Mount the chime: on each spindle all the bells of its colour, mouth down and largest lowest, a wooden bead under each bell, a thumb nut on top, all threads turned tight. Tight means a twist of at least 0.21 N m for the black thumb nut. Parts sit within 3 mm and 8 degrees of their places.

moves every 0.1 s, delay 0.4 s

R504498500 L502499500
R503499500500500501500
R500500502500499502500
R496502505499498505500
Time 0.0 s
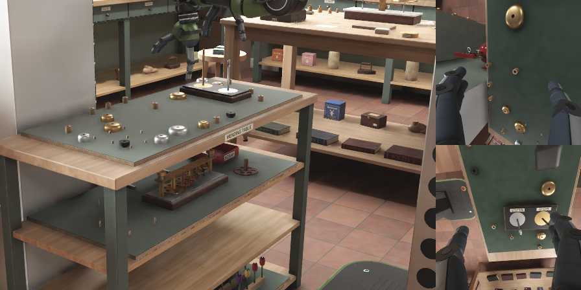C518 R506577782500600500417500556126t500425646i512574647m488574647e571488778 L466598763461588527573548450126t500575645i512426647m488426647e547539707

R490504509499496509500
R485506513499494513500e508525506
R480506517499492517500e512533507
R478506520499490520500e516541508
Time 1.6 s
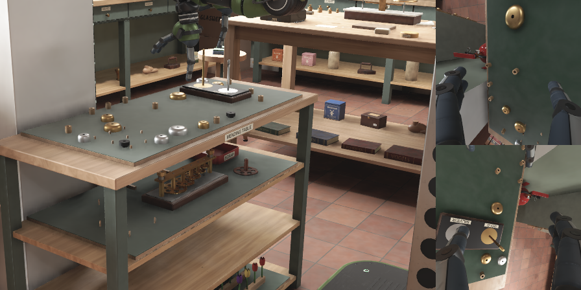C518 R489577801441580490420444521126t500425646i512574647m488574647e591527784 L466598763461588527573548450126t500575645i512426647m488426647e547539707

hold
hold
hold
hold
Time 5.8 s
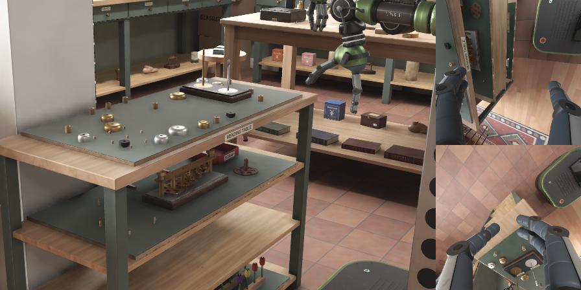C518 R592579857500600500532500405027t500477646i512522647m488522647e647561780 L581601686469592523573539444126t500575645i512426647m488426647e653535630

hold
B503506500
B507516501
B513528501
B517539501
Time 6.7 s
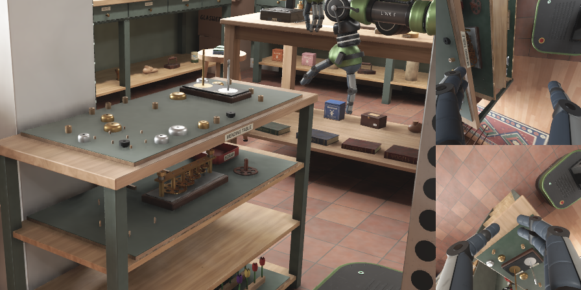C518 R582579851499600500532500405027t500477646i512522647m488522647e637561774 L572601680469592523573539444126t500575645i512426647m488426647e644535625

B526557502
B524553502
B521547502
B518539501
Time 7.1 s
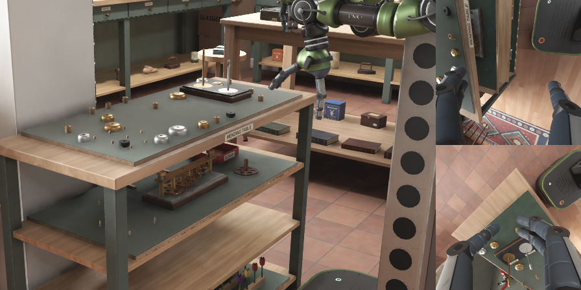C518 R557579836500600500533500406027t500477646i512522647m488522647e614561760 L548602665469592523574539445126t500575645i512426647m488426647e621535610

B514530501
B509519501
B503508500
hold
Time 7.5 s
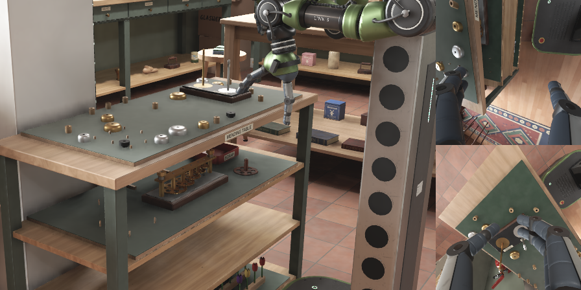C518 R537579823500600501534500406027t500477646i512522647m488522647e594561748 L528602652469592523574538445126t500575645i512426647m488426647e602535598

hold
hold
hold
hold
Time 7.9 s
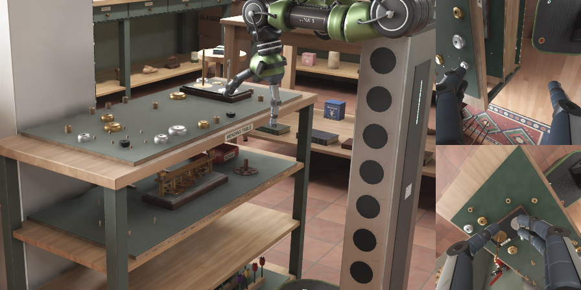C518 R532579821500600500534500406027t500477646i512522647m488522647e589561745 L524602649469592523574538445126t500575645i512426647m488426647e597535595

hold
hold
hold
hold
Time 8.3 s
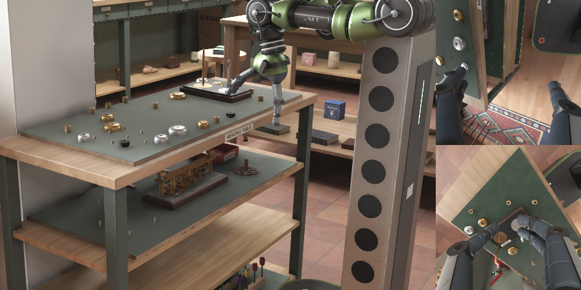C518 R533579821500600500534500406027t500477646i512522647m488522647e589561745 L524601650469592523574539445126t500575645i512426647m488426647e597535596

R501501500 L501501500
R500505499e500506500 L500506499e500506500
R500512499e500513500 L500513499e500513500
R500520499e500521500 L500521499e500521500
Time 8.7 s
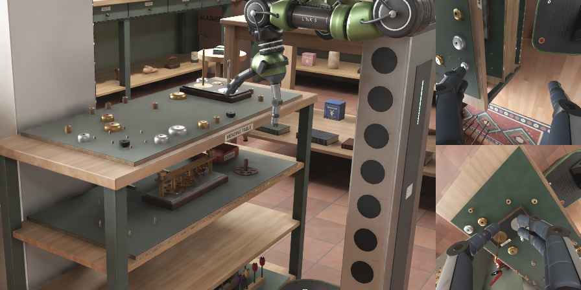C518 R533579821500600500534500406027t500477646i512522647m488522647e589561745 L524601650469592523574539445126t500575645i512426647m488426647e597535595

R501527499e501526499 L500527500e500525500
R501532500e502528498 L501532500e500528500
R501533500e501528498 L501533500e500528500
R500529500e500528499 L501529499e500528500
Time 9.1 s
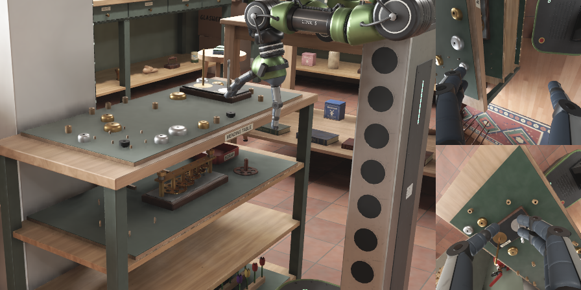C518 R533582821500600500534500406027t500477646i512522647m488522647e589564745 L524605650469592523574539445126t500575645i512426647m488426647e597539596

R500528499e500528500 L500529499e500528500
R500526499e500528500 L500526499e500528500
R500526499e500528500 L500527499e500528500
R500526500e500528500 L500526500e500528500
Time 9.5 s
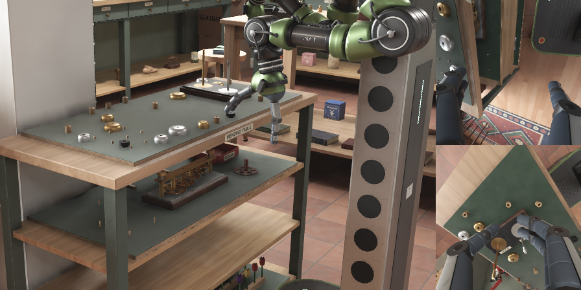C518 R533593821500600500534500406027t500477646i512522647m488522647e590573745 L524615650469592523574539445126t500575645i512426647m488426647e597548596

R500528500e500528500 L501528500e500528500
R501527500e500528500 L501527500e500528500
R501528499e500528500 L501528499e500528500
R501527499e500528500 L500528499e500528500
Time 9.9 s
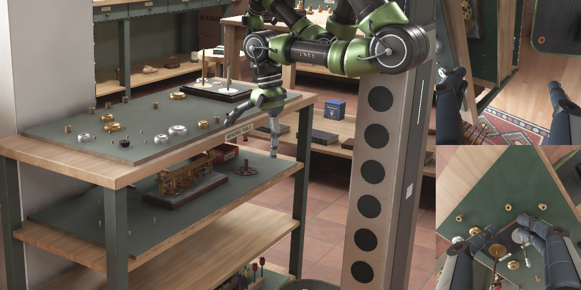C518 R533602821500600500534500406027t500477646i512522647m488522647e590582745 L524624650469592523574539445126t500575645i512426647m488426647e597557596

R500527499e500528500 L500528499e500528500
R500524499e499527501 L500525500e500528500
R500519500e498525502 L500519500e500525500
Re498517502 Le501517500
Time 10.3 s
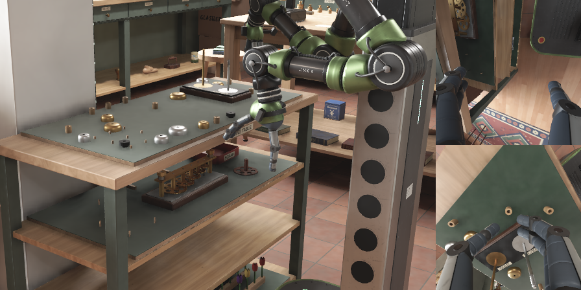C518 R533611821500600500534500406027t500477646i512522647m488522647e590591745 L524633650469592523574539445126t500575645i512426647m488426647e597566596

L501505499
R501501499
hold
hold
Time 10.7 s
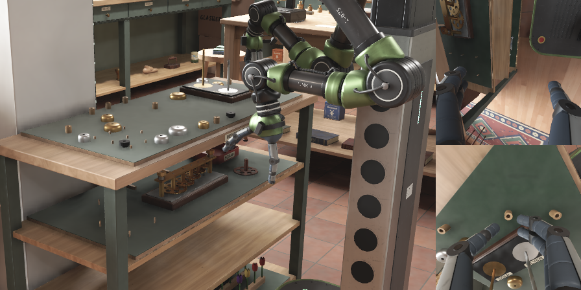C518 R533618821500600500534500406027t500477646i512522647m488522647e589599745 L524640650469592523574539445126t500575645i512426647m488426647e597574596

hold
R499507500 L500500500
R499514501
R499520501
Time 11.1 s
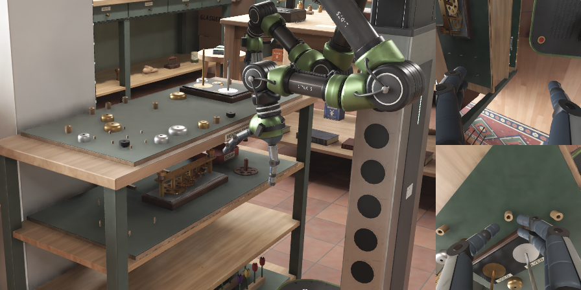C518 R533618821500600500534500406027t500477646i512522647m488522647e589600745 L524641650469592523574539445126t500575645i512426647m488426647e597574595

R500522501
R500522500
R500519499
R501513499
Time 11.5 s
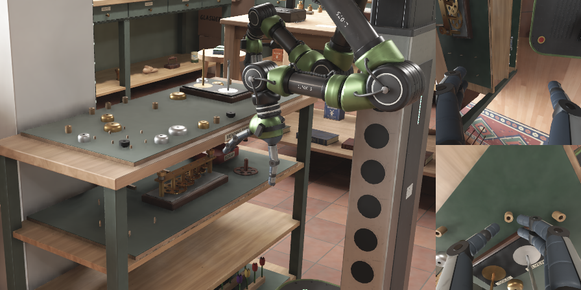C518 R532622821500600500534500406027t500477646i512522647m488522647e590600744 L524641650469592523574539445126t500575645i512426647m488426647e597575595

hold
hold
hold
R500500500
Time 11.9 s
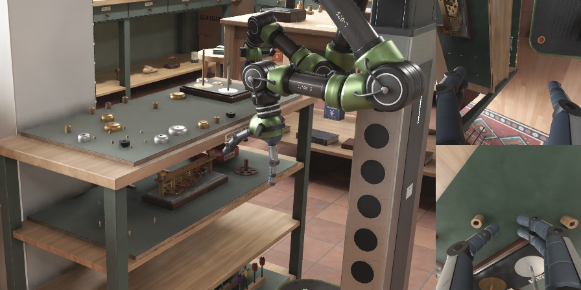C518 R532628821500600500534500406027t500477646i512522647m488522647e591601743 L524641650469592523574539445126t500575645i512426647m488426647e597575595

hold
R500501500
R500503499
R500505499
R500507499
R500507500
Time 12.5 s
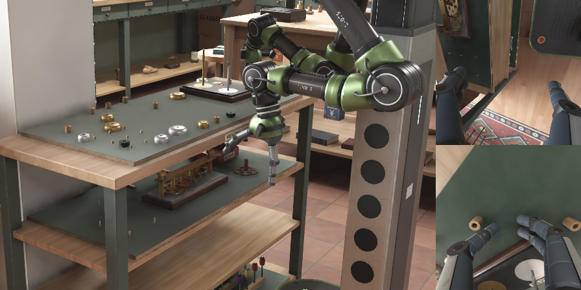C518 R532629821500600500534500406027t500477646i512522647m488522647e592601742 L524641650469592523574539445126t500575645i512426647m488426647e597575595

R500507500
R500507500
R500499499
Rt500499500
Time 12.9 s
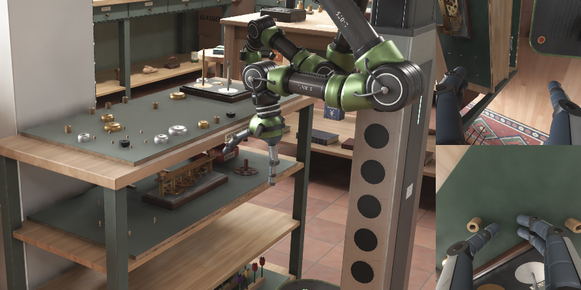C518 R532631821500600500534500406027t500477646i512522647m488522647e592601742 L524641650469592523574539445126t500575645i512426647m488426647e597575595

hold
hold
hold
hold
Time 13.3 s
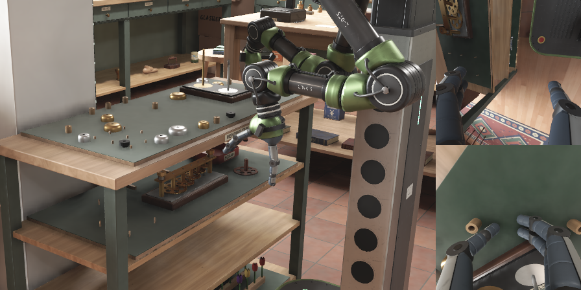C518 R532631821500600500534500406028t500477646i512522647m488522647e592601742 L524641650469592523574539445126t500575645i512426647m488426647e597575595

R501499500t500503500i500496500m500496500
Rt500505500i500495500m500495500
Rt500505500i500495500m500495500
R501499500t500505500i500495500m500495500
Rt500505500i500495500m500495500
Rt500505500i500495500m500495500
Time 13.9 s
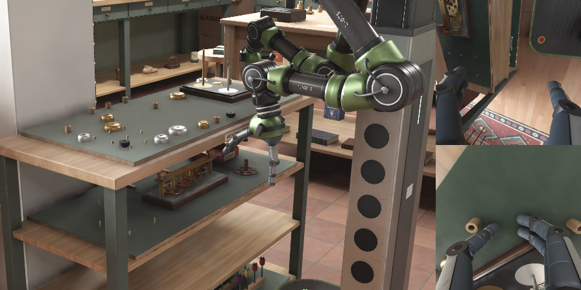C518 R532631821500600500534500406025t500478645i512520647m488520647e592601742 L524641650469592523574539445126t500575645i512426647m488426647e597575595

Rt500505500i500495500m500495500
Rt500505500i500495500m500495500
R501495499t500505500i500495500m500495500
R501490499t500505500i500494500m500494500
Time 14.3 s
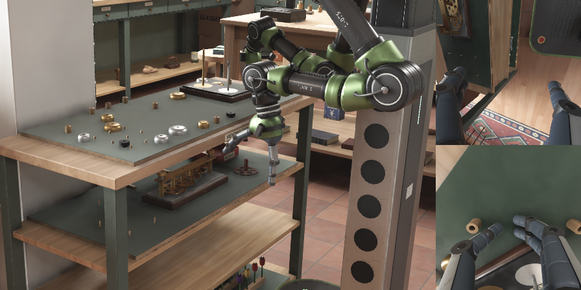C518 R532631821500600500534500406013t500484645i512515647m488515647e592601742 L524641650469592523574539445126t500575645i512426647m488426647e597575595

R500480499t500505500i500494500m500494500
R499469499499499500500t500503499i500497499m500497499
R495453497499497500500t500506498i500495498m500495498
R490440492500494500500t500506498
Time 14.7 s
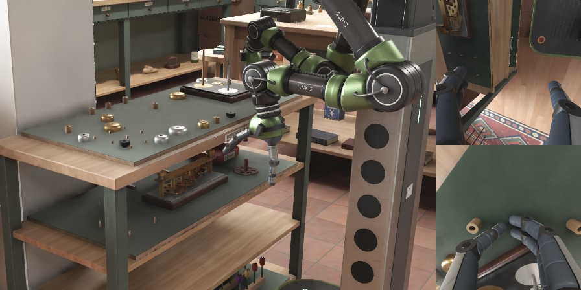C518 R533630821500600500534500406001t500490646i512509647m488509647e592601742 L524641650469592523574539445126t500575645i512426647m488426647e597575595

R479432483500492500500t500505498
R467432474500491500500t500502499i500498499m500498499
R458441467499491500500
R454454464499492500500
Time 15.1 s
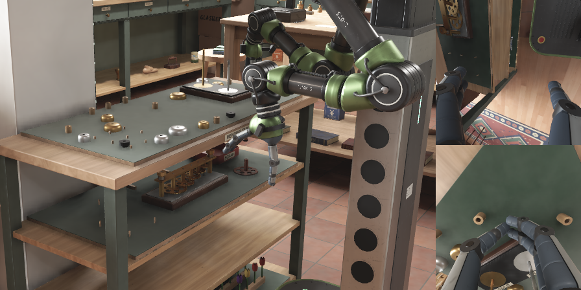C518 R532620821500600500535500406000t500495645i512504646m488504646e588600746 L524641650469592523574539445126t500575645i512426647m488426647e597575595

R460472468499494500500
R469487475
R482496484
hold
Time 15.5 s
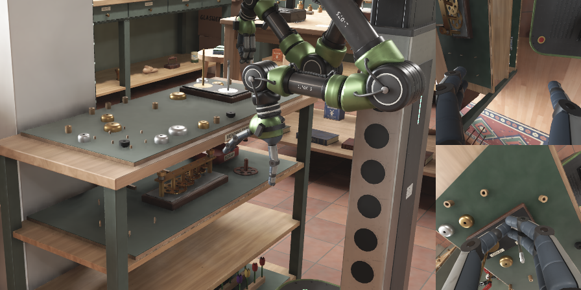C518 R521599812500600500544500410000t500495645i512504646m488504646e578596751 L524641650469592523574539445126t500575645i512426647m488426647e597575595

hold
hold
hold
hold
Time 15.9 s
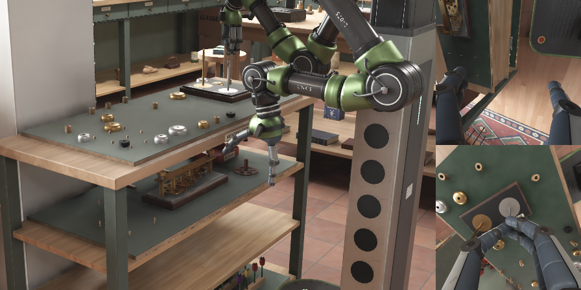C518 R512594804500600500548500412000t500495645i512504646m488504646e573594751 L524641650469592523574539445126t500575645i512426647m488426647e597575595

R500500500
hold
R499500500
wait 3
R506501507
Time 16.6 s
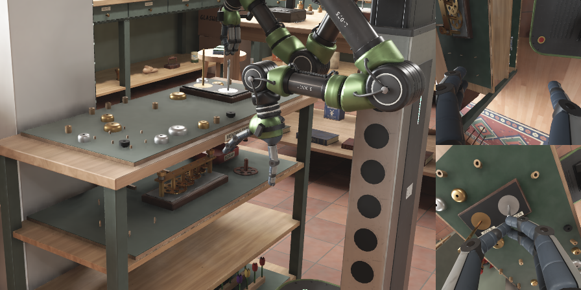C518 R511594804500600499548499412000t500495645i512504646m488504646e573594751 L524641650469592523574539445126t500575645i512426647m488426647e597575595

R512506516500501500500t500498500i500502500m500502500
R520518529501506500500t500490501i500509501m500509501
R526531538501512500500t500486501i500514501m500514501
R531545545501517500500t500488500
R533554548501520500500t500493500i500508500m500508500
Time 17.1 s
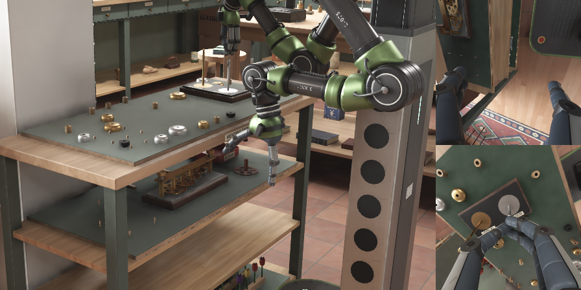C518 R512595805500600499548499412000t500495645i512504646m488504646e573594751 L524641650469592523574539445126t500575645i512426647m488426647e597575595

R533556547501521500500
R530552543501519500500
R525541535501515500500
R518528526501509500500
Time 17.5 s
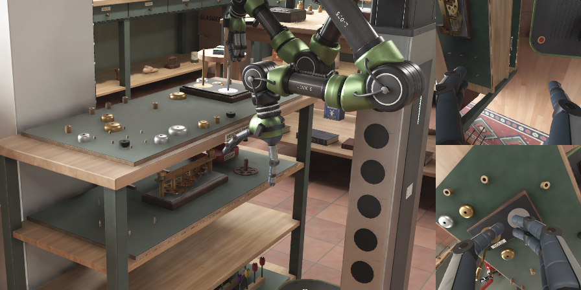C518 R519605818500600500536500407018t500482645i512517647m488517647e579596752 L524641650469592523574539445126t500575645i512426647m488426647e597575595

R512516516
hold
hold
hold
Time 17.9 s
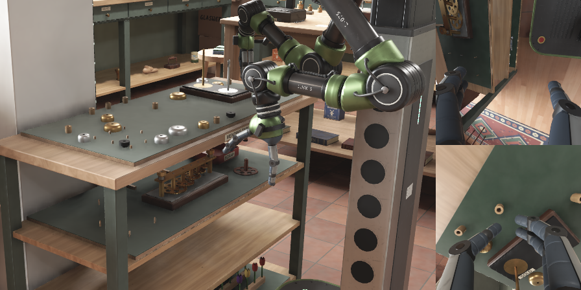C518 R528621832500600500516500401022t500480645i512519647m488519647e583597753 L524641650469592523574539445126t500575645i512426647m488426647e597575595

R500499499
hold
hold
hold
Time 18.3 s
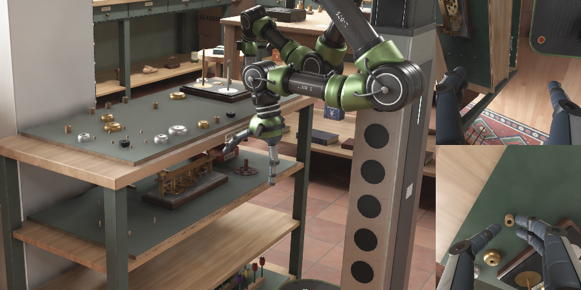C518 R530624835500600500514500401022t500480646i512519647m488519647e583597754 L524641650469592523574539445126t500575645i512426647m488426647e597575595

R500499499
hold
R500499499
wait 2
R500509499500501500500
R501517499
R501521499499501500500
R501517500
R501510500
